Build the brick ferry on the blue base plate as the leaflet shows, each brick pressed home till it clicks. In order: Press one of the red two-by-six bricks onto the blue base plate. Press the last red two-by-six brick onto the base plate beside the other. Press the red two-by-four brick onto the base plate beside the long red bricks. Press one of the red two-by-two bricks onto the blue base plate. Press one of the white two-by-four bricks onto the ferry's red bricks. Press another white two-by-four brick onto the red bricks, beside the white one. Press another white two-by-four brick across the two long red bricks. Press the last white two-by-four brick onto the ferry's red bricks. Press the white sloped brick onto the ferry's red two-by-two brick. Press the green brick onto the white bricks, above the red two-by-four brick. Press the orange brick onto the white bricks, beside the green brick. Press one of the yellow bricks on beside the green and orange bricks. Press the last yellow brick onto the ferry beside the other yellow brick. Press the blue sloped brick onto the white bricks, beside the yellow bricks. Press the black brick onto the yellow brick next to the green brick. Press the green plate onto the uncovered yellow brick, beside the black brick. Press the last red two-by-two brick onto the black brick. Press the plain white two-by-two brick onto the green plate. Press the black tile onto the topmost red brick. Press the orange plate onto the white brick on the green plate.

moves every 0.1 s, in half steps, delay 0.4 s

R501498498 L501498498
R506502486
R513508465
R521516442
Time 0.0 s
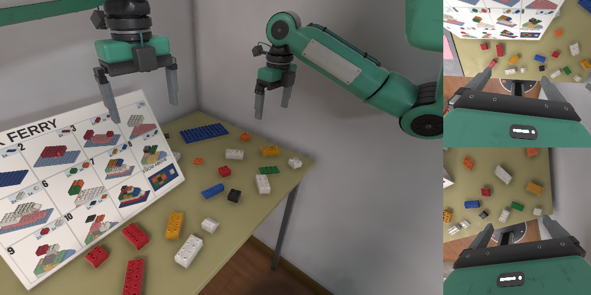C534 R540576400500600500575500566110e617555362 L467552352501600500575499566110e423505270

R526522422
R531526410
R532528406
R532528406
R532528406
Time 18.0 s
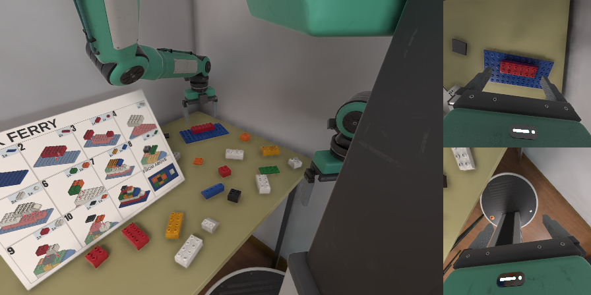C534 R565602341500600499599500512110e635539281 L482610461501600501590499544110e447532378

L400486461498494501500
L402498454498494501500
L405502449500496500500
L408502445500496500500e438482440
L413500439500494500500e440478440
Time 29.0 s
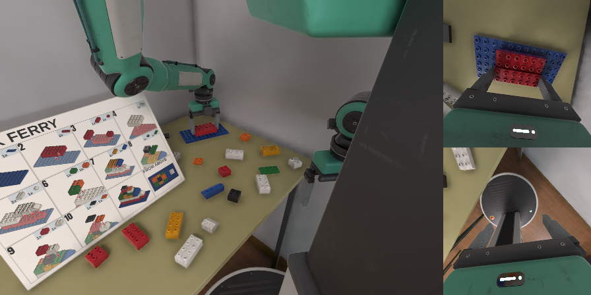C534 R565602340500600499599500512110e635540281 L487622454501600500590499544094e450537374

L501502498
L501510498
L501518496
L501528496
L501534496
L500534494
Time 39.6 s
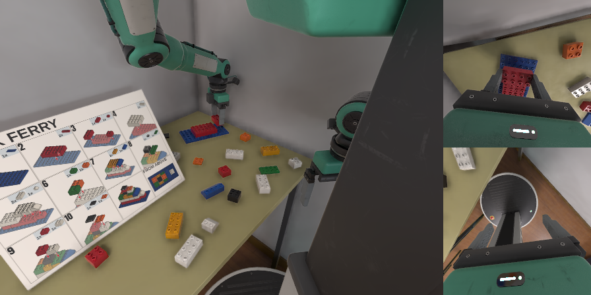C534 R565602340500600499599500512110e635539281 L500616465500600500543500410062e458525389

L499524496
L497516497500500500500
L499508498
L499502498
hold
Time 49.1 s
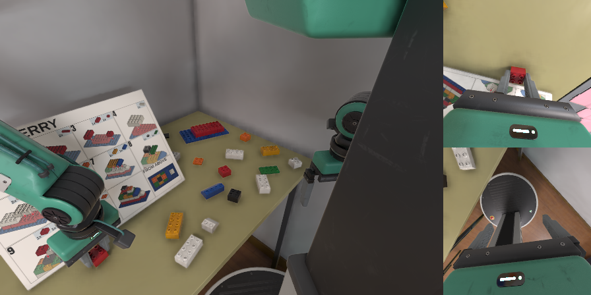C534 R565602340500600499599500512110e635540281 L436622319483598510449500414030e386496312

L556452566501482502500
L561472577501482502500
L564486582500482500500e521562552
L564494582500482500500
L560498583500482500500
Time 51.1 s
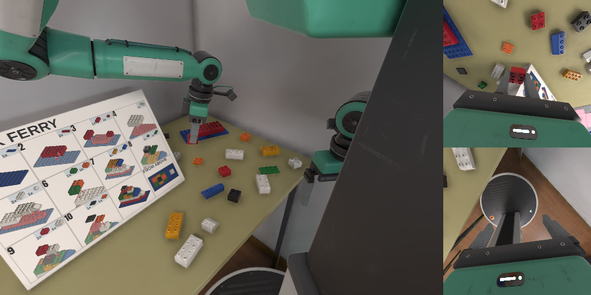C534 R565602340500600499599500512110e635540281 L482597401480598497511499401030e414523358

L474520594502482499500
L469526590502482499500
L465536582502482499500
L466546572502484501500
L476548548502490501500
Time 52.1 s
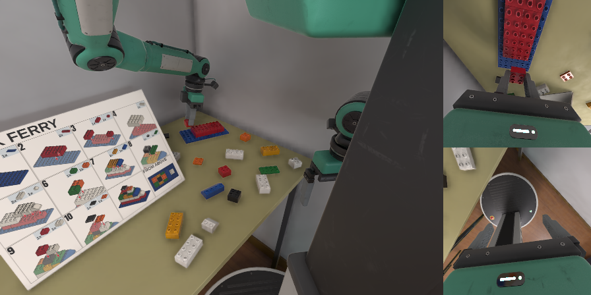C534 R565602341500600499599500512110e635540281 L471611450482598491543499410030e436525380

hold
L502498499
hold
L500508500502500499500
L501518498
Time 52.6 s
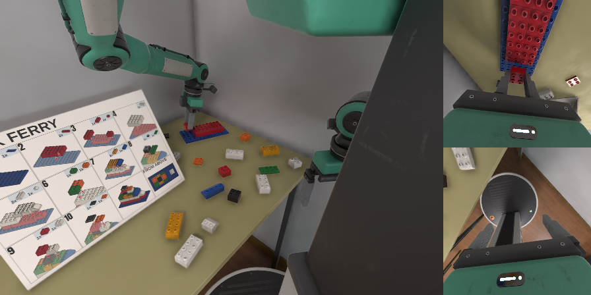C534 R565602340500600499599500512110e635539281 L470615451482598491543500410030e438525380

L503524497
L502524499
L502516501
L502506501
L502502499
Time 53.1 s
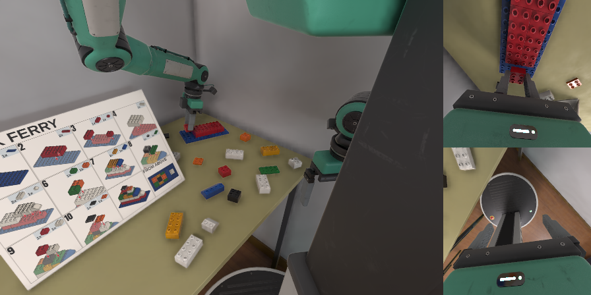C534 R565602340500600499599500512110e635539281 L471617451482598492544500410030e440526380

hold
hold
hold
hold
L499498498
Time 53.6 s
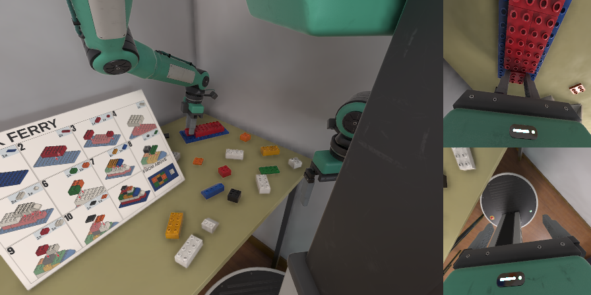C534 R565602341500600499599500512110e635539281 L471622452482598492544500410030e443527381

L499498496
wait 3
L501498498
hold
hold
L502500499
L501502498
L499502498
L499504498
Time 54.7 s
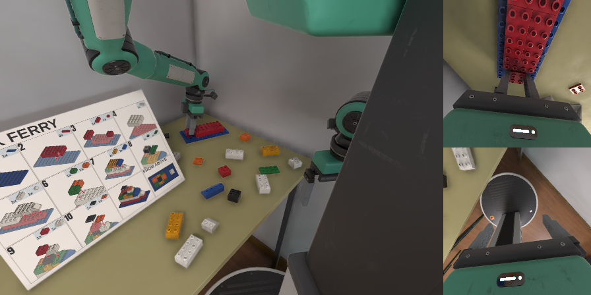C534 R565602340500600499599500512110e635539281 L471622451482598492544500410030e442527381

L499510498
L499514496
L501516496
L501514496
hold
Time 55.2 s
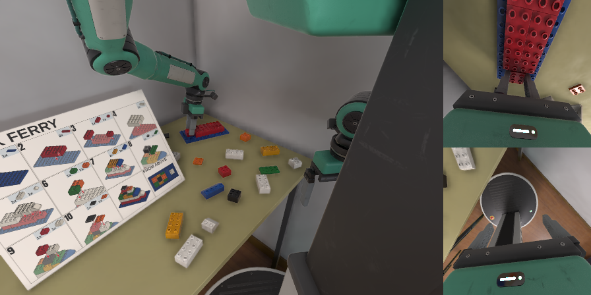C534 R565602340500600499599500512110e635539281 L471622451482598492544500410030e443527381

hold
L499506496
L499500498501500498512
L499498498
hold
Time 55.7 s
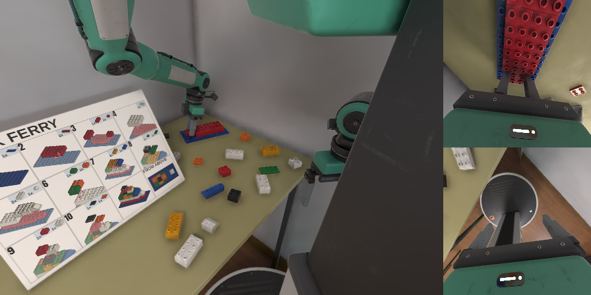C534 R565602340500600499599500512110e635539281 L471623451482598492544501410030e444528381

L501496496500500500500
L501494498
L501472498
L502446491500502500537
L502430470499508498500
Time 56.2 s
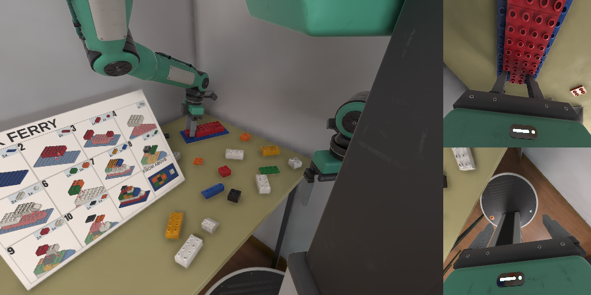C534 R565602341500600499599500512110e635539281 L471623451483598492543500410042e443528381

L506428446499516496500
L515454419497520497500e435488460
L524484400497522497500
L531500394497522497500
L535504393497522497500
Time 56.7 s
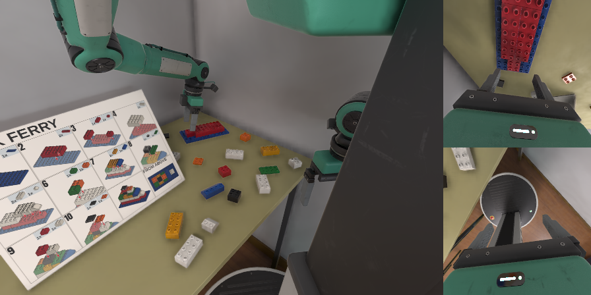C534 R565602341500600499599500512110e635539281 L472611447483598493539500408079e435525378

L537502394496522495500
L537502394498522494500
L534500397499522496500
L533498395499522496500
L531498396498522494500
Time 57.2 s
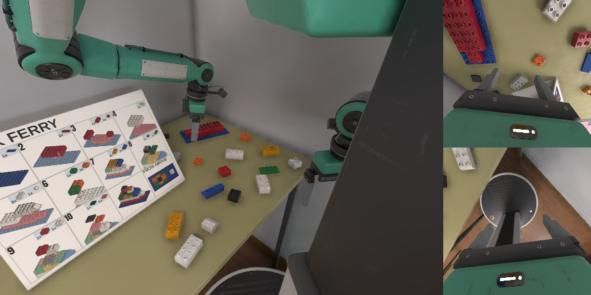C534 R565602340500600499599500512110e635540281 L479608420485599494519497402079e421525365

L531498394498522494500e482500466
L526498393499522496500
L524498394499522496500
L518498393498522494500
L512496393498522494500
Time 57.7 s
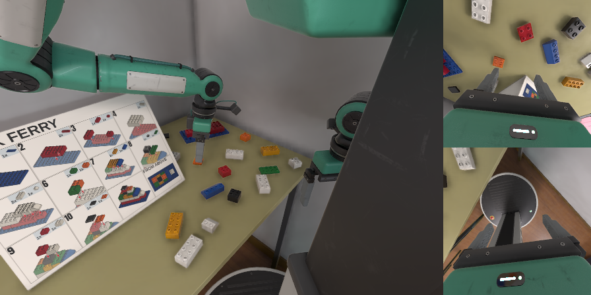C534 R565602340500600499599500512110e635540281 L488607391489599497498496400079e415527353

L503496391500522494500
L499498390500522494500
L493500392501520496500
L487504394501520496500
L483512395500522494500e473480456
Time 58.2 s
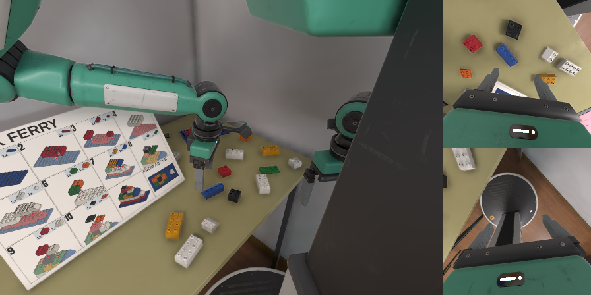C534 R565602340500600499599500512110e635540281 L493607361494600498476497403079e410527342

L479520400500522494500
L482532426499514496500
L487538454499506498500
L494526479500502500500
hold
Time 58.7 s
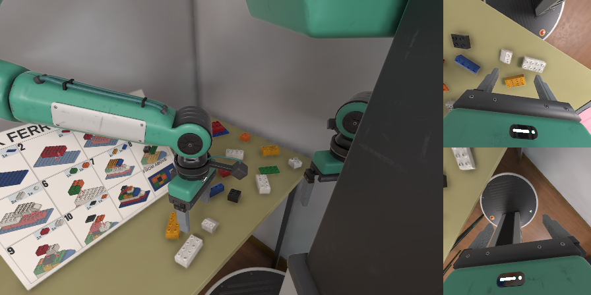C534 R565602340500600499599500512110e635540281 L489609332499600500457500410079e403523328

L502500499
hold
hold
hold
L501516498
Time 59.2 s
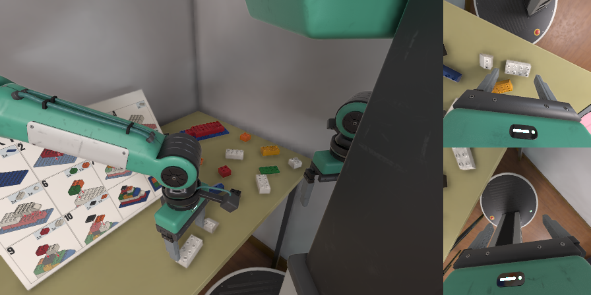C534 R565602340500600499599500512110e635540281 L486615323500600500452500412079e401522322

L501534498
L501538498
L502534499
L500524500
L502514499
L502504499
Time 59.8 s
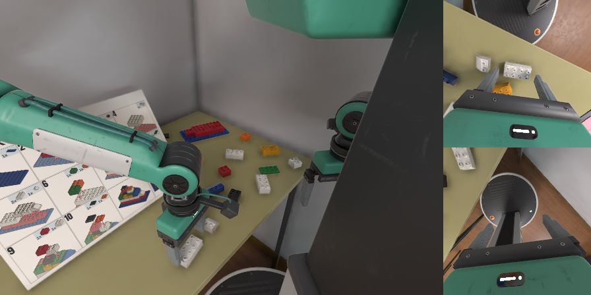C534 R565602340500600499599500512110e635540281 L486620323500600500452500412079e402524322

hold
L500498500500500500468
hold
hold
hold
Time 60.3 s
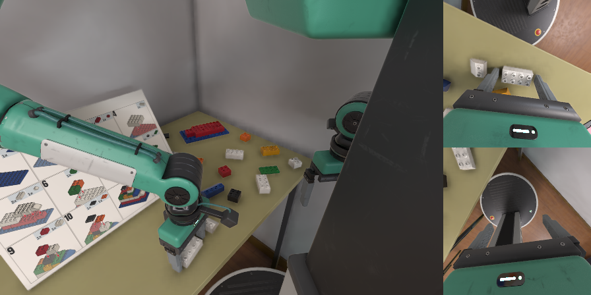C534 R565602340500600499599500512110e635540281 L486625322500600500452500412079e404526322

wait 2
L502472501
L501442504500502500500
L502418514500506500500
L504408528501508502500
L504414551501510502500e484472533
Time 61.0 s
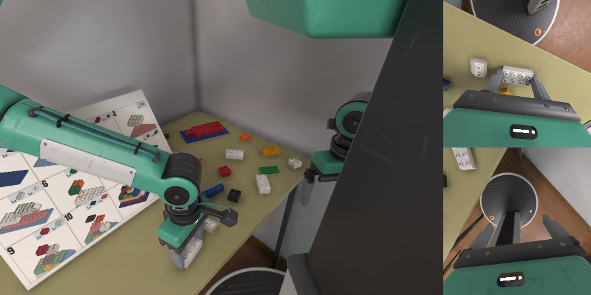C534 R565602340500600499599500512110e635540281 L486625323500600500452500412062e404526322

L505428571500512500500e489476549
L506452590498514501500
L507474600498512501500
L508490604500512500500
L508500606502512499500
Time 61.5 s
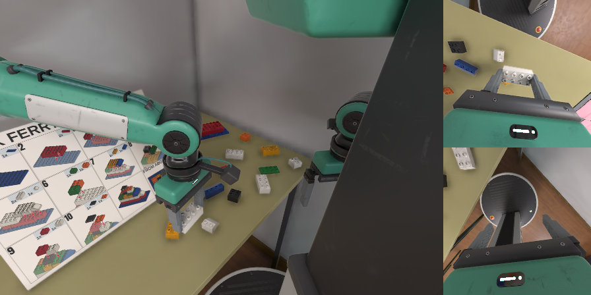C534 R565602340500600499599500512110e635540281 L487602331500600500446500416062e399519326

L508504606502512499500
L508504606500512500500
L506506604500512500500
L507506606500512500500
L508504604502512499500
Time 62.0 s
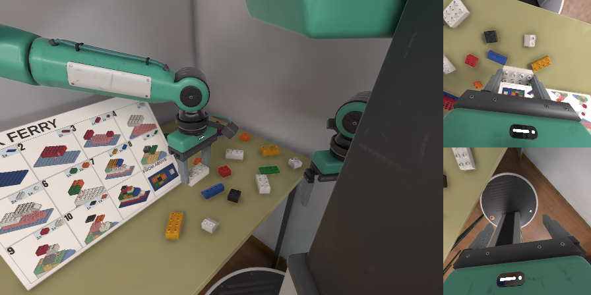C534 R565602340500600499599500512110e635540281 L488597357500600500437500422062e400516341

L508504604502512499500
L506506604501512502500e531490560
L506504604501512502500
L506504604500512500500
L506506604500512500500
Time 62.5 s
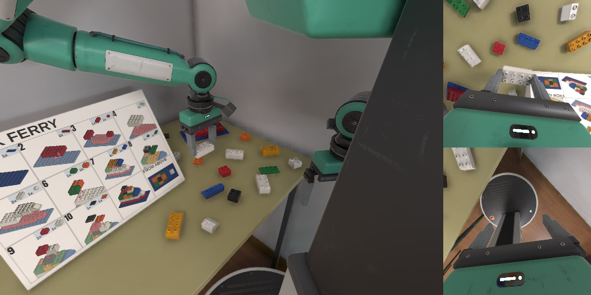C534 R565602341500600499599500512110e635540281 L490599390500600500428500431062e406515357

L507504606502512499500
L506504604502512499500
L506506604502512499500
L506506604502512499500
L506508604500512500500
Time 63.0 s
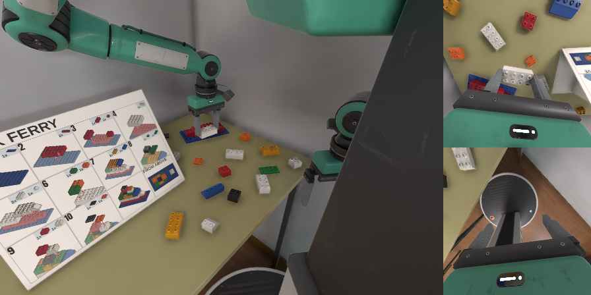C534 R565602341500600499599500512110e635539281 L492601419500600499420499440062e416513373

L508512604501512502500
L506522598502512501500
L506532590502510499500
L503540562502506499500
L503542532502504501500
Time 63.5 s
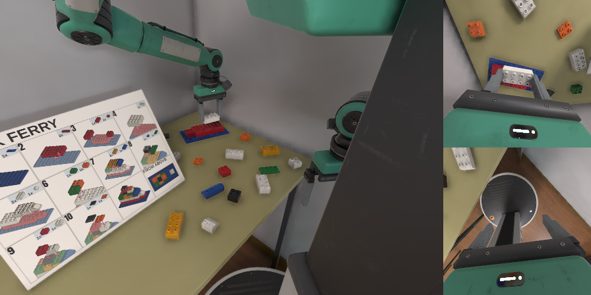C534 R565602341500600499599500512110e635539281 L493604449500600499413500450062e431513386

L499528511
hold
hold
hold
L501506496
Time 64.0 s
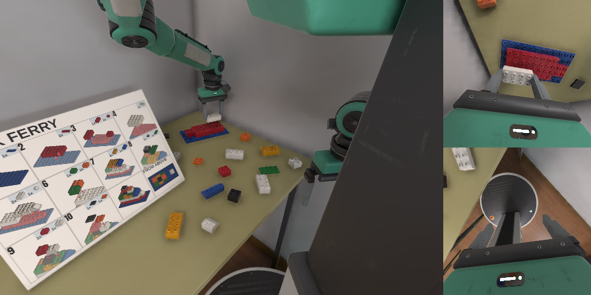C534 R565602341500600499599500512110e635539281 L495614467500600500410500456062e452516395

L502512493502500499500
L501510496
L499506498
hold
hold
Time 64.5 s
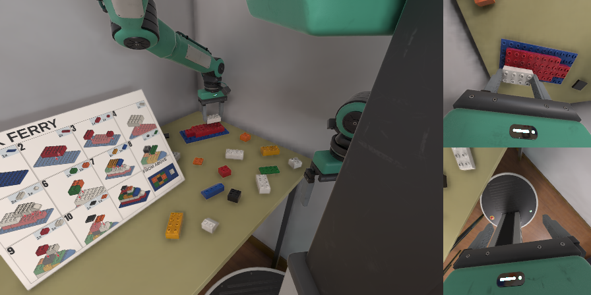C534 R565602340500600499599500512110e635539281 L495615467500600500410500456062e454517395

hold
L499498498
L499500498
hold
L501500498
L499500498
L499502498
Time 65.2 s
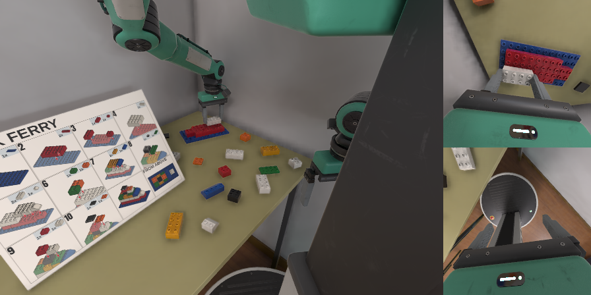C534 R565602341500600499599500512110e635539281 L495617467500600501410501456062e454518394

L499510496
L499518496
L498524494
L498532492
hold
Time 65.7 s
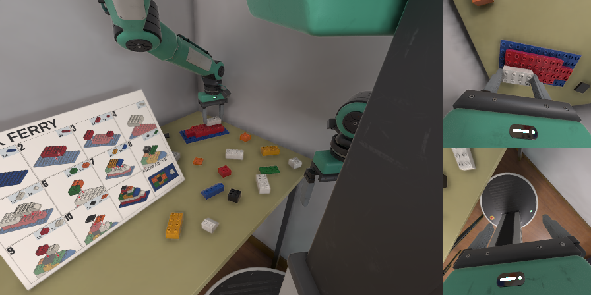C534 R565602340500600499599500512110e635539281 L495617467500600501410501456062e455518394

L500526492
hold
L498524492498500499500
hold
hold
L498512494
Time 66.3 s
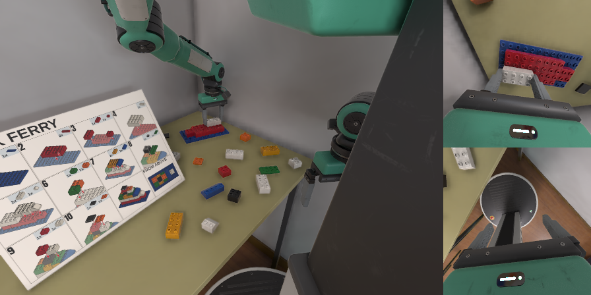C534 R565603340500600500599500512110e635539281 L495619467500600502410501456062e456518394

L499502498500500500512e497494503
L499500498
hold
L501498496
hold
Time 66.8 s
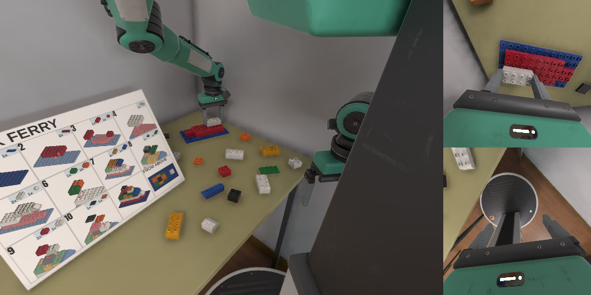C534 R565603340500600499599500512110e635540281 L495619467500600501410501456062e456519394

hold
hold
hold
L499494498
L501474498
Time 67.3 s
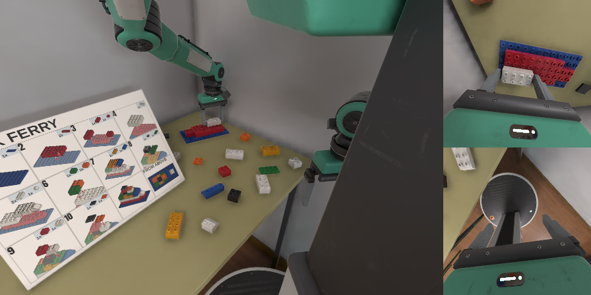C534 R565602341500600499599500512110e635539281 L495619467500600501410501456074e455518395

L502450493500502500505
L508430477500510500500
L517426456500520500500
L528454430498528501500
L538486411498530501500
L542504403498530501500e472504483
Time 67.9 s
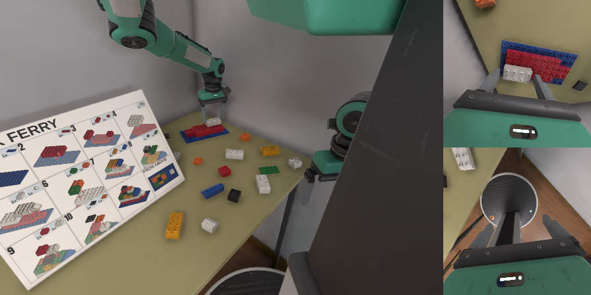C534 R565602341500600499599500512110e635539281 L495613466500600501410501457079e451515395

L544510403498530501500e482506486
L544512403498530501500
L541514401500532500500
L540518406500532500500
L538524413498528501500
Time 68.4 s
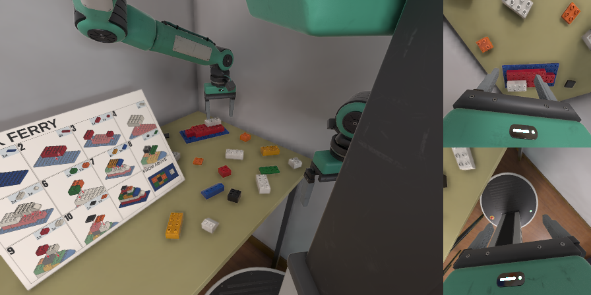C534 R565602340500600499599500512110e635539281 L503604447500600501402500480079e437512391

L528538436498518501500
L515546465500510500500
L506530486
L501508496
hold
